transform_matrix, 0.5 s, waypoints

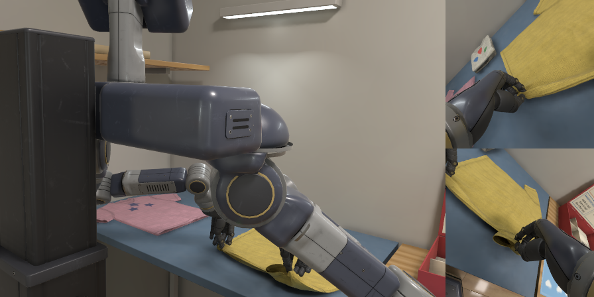R 422 -125 60, -4 -1 -100, 100 0 -4, 0, tips 18 49 120, 26 58 125, 4 55 124, -12 52 122, -28 54 110. L 489 138 24, -9 1 -100, -100 0 9, 0, tips 19 -49 121, 27 -60 126, 4 -52 123, -12 -52 122, -28 -54 109. Base. Camera -367 -507 484, 79 60 -16, 61 -79 4
right matrix: -0.005 0.999 -0.039 0.422 1.000 0.004 -0.009 -0.125 -0.009 -0.039 -0.999 0.060; gripper: 0.000; thumb: 0.018 0.049 0.120; index: 0.026 0.058 0.125; middle: 0.004 0.055 0.124; ring: -0.012 0.052 0.122; little: -0.028 0.054 0.110
left matrix: 0.002 -0.996 -0.089 0.489 -1.000 -0.003 0.007 0.138 -0.007 0.089 -0.996 0.024; gripper: 0.000; thumb: 0.019 -0.049 0.121; index: 0.027 -0.060 0.126; middle: 0.004 -0.052 0.123; ring: -0.012 -0.052 0.122; little: -0.028 -0.054 0.109
base: 0.000 0.000 0.000

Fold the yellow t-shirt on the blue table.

right matrix: -0.005 0.992 -0.122 0.463 1.000 0.004 -0.008 -0.125 -0.008 -0.122 -0.992 0.095; thumb: 0.020 0.073 0.107; index: 0.020 0.037 0.116; middle: 0.004 0.047 0.121; ring: -0.012 0.051 0.122; little: -0.027 0.054 0.110
left matrix: 0.002 -0.977 -0.213 0.501 -1.000 -0.002 0.003 0.138 -0.004 0.213 -0.977 0.035; thumb: 0.020 -0.073 0.107; index: 0.019 -0.039 0.118; middle: 0.005 -0.047 0.120; ring: -0.012 -0.051 0.122
